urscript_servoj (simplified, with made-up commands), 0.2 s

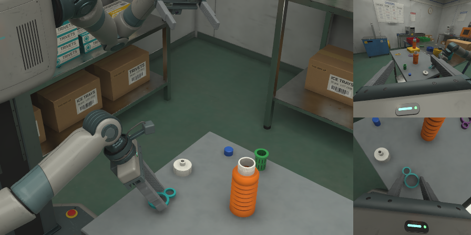R joints 52 16 -65 113 -136 89 30, 557 78 26, 30 36 -88, 77 -64 0, 53. L joints -33 35 78 141 -68 66 -13, 343 451 301, 88 -45 -17, -42 -89 18, 128. Torso joints 716. Camera 1194 -548 908, -55 60 -58, 74 68 0
right: servoj([0.9161, 0.2732, -1.1408, 1.9804, -2.3658, 1.5594, 0.5272])
right: rq_move(150)
left: servoj([-0.5793, 0.6043, 1.3634, 2.4558, -1.1913, 1.1457, -0.2250])
left: rq_move(0)
set_torso([0.716])

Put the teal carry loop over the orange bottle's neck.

right: servoj([0.9884, 0.2374, -1.0974, 1.9902, -2.3064, 1.6443, 0.5764])
right: rq_move(158)
left: servoj([-0.5791, 0.6040, 1.3630, 2.4548, -1.1911, 1.1460, -0.2261])
